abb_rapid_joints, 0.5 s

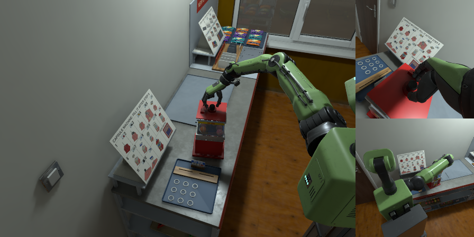R joints -52 100 52 49 99, 386 -642 336, -2 14 -99, 99 13 0, 41, tips 14 21 124, 23 79 125, 7 74 127, -10 42 58. Torso joints 912. Base. Camera 447 433 1210, 9 -73 -67, -99 -10 -2
MoveAbsJ [-51.6,99.8,52.3,49.0,98.8], vmax, fine, tool0;
g_MoveTo 40.8;
Set_thumb [14.3,20.6,124.3];
Set_index [22.8,78.7,124.8];
Set_middle [7.2,74.1,126.8];
Set_ring [-9.9,42.1,58.2];
Set_torso [912.0];
Set_base [0.0,0.0,0.0];

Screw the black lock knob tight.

MoveAbsJ [-52.1,100.0,52.3,49.6,97.0], vmax, fine, tool0;
g_MoveTo 41.2;
Set_thumb [14.9,19.1,124.3];
Set_index [23.6,74.6,125.1];
Set_middle [6.2,75.1,125.8];
Set_ring [-9.9,40.3,65.5];
